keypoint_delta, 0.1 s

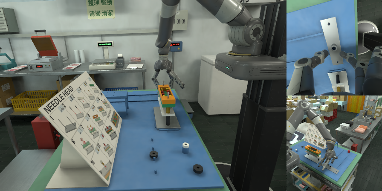R 118 364 1128, 0 100 0, 97 0 -25, 35, tips 0 -31 176, 30 122 160, 0 27 178, -30 124 157. Base. Camera 458, -1 35 94, 100 3 0

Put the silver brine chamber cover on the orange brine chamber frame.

R500519499496500503505500500t500500500i500504496m500501500r500500500 B500500500
